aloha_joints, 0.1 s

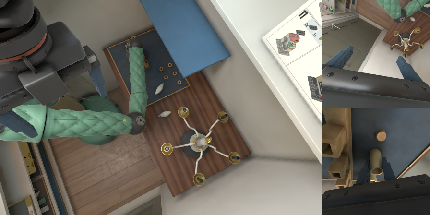R joints 52 5 -94 90 66 -71 -51, 487 290 48, -25 23 -94, -69 -73 0, 28. L joints 124 1 -71 90 126 -89 43, 464 -315 933, -6 -28 -96, 83 51 -20, 110. Torso joints 916. Base. Camera 601 -400 1215, 5 24 -97, 99 -11 2
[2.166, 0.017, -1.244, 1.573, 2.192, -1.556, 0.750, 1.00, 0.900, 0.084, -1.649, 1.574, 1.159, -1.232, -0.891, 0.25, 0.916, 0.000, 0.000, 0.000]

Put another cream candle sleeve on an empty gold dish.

[2.166, 0.017, -1.244, 1.573, 2.192, -1.556, 0.750, 1.00, 0.908, 0.088, -1.643, 1.592, 1.164, -1.242, -0.881, 0.21, 0.916, 0.000, 0.000, 0.000]
